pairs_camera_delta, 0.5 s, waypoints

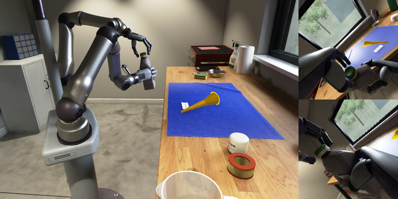R -21 -192 1305, 9 -27 96, 97 -19 -14, 62, tips 19 15 137, 26 94 138, 5 93 138, -16 93 134. L -40 -298 1269, 28 87 41, -95 18 27, 58, tips 16 -14 137, 26 -89 138, 5 -89 138, -15 -89 134. Camera 470, -3 -92 -38

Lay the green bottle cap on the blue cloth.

R: position x=+0 y=-1 z=-1 rotation rx=+0.0 ry=+0.1 rz=-0.2 grip=-15 thumb thumb_x=+5 thumb_y=+61 thumb_z=-27 index index_x=-3 index_y=-39 index_z=-9 middle middle_x=+0 middle_y=-24 middle_z=-6 ring ring_x=+1 ring_y=-9 ring_z=-2 | L: position x=-2 y=+1 z=-1 rotation rx=+10.5 ry=+32.4 rz=+15.4 thumb thumb_x=+0 thumb_y=+0 thumb_z=+0 index index_x=+0 index_y=+0 index_z=+0 middle middle_x=+0 middle_y=+0 middle_z=+1 ring ring_x=+0 ring_y=+0 ring_z=+0
